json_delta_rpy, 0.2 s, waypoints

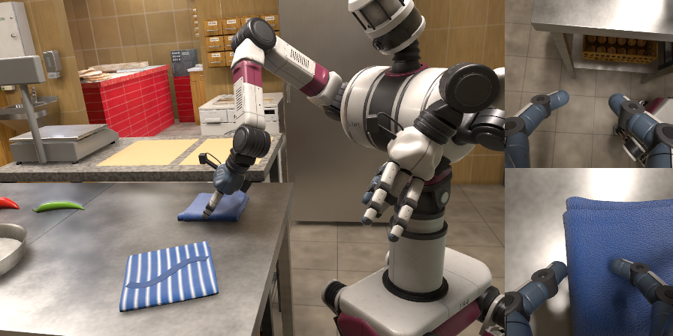R 592 -251 1, 32 -50 -80, -73 -67 12, 44, tips 0 -31 145, 23 103 129, 0 30 146, -23 102 129. L 526 242 150, 41 -41 -82, -71 -71 0, 39, tips 0 29 145, 23 -103 129, 0 -28 147, -23 -102 129. Camera 1024 667 446, -50 -80 -32, -83 55 -8

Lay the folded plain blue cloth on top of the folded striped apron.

{"right": {"position": {"x": 0.7, "y": 0.3, "z": -16.6}, "rotation": {"roll": -0.1, "pitch": 0.0, "yaw": 0.1}, "thumb": {"thumb_x": 0.0, "thumb_y": -0.1, "thumb_z": -0.1}, "index": {"index_x": 0.0, "index_y": 0.0, "index_z": 0.2}, "middle": {"middle_x": 0.0, "middle_y": 0.1, "middle_z": -0.1}, "ring": {"ring_x": 0.0, "ring_y": -0.1, "ring_z": 0.0}}, "left": {"position": {"x": -0.1, "y": 0.5, "z": 0.2}, "rotation": {"roll": 0.1, "pitch": -0.6, "yaw": -0.6}, "thumb": {"thumb_x": 0.0, "thumb_y": 0.1, "thumb_z": -0.1}, "index": {"index_x": 0.0, "index_y": 0.7, "index_z": 0.0}, "middle": {"middle_x": 0.0, "middle_y": -0.1, "middle_z": -0.1}, "ring": {"ring_x": 0.0, "ring_y": 0.0, "ring_z": -0.1}}}
